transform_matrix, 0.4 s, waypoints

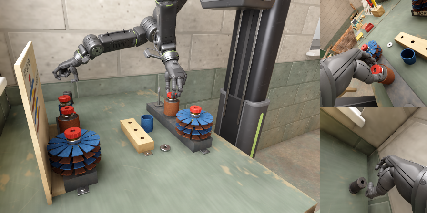R 620 -339 102, 17 -7 -98, 91 -38 18, 26, tips 13 13 90, 13 66 91, 5 36 63, -9 33 56, -18 33 50. L 292 11 120, 0 0 -100, -5 -100 0, 26, tips 18 -20 104, 20 -58 105, 4 -58 105, -9 -36 47, -18 -35 43. Base. Camera 657 595 358, -44 -81 -39, -88 46 4
right matrix: 0.382 0.908 0.169 0.620 0.924 -0.376 -0.072 -0.339 -0.002 0.184 -0.983 0.102; gripper: 0.026; thumb: 0.013 0.013 0.090; index: 0.013 0.066 0.091; middle: 0.005 0.036 0.063; ring: -0.009 0.033 0.056; little: -0.018 0.033 0.050
left matrix: 0.999 -0.053 0.004 0.292 -0.053 -0.999 0.002 0.011 0.004 -0.003 -1.000 0.120; gripper: 0.026; thumb: 0.018 -0.020 0.104; index: 0.020 -0.058 0.105; middle: 0.004 -0.058 0.105; ring: -0.009 -0.036 0.047; little: -0.018 -0.035 0.043
base: 0.000 0.000 0.000

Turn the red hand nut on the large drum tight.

right matrix: 0.383 0.908 0.169 0.620 0.924 -0.376 -0.073 -0.339 -0.003 0.184 -0.983 0.102
left matrix: 0.826 0.564 0.006 0.290 0.564 -0.826 0.000 0.009 0.005 0.003 -1.000 0.121; gripper: 0.028; thumb: 0.019 -0.018 0.105; index: 0.020 -0.059 0.105; middle: 0.004 -0.060 0.105; little: -0.018 -0.034 0.043
